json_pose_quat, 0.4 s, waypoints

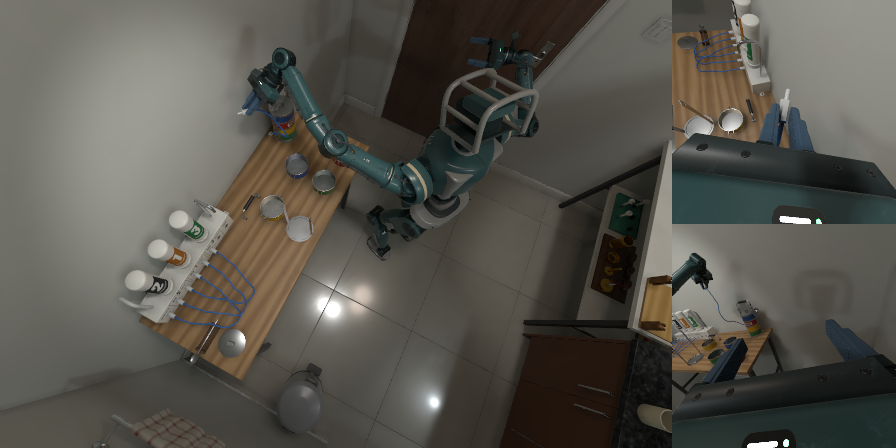R 344 -364 384, 76 65 -7, 65 -76 -1, 110. L 559 559 454, 3 78 -62, 100 -4 0, 14. Base. Camera -154 758 1375, 21 -21 -95, -59 -81 5
{"right": {"position": [0.344, -0.364, 0.384], "rotation": [0.241, -0.687, -0.250, -0.638], "gripper": 0.110}, "left": {"position": [0.559, 0.559, 0.454], "rotation": [0.301, -0.650, -0.623, -0.313], "gripper": 0.014}, "base": [0.000, 0.000, 0.000]}

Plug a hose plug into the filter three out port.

{"left": {"position": [0.539, 0.544, 0.545], "rotation": [0.299, -0.676, -0.574, -0.353], "gripper": 0.000}}
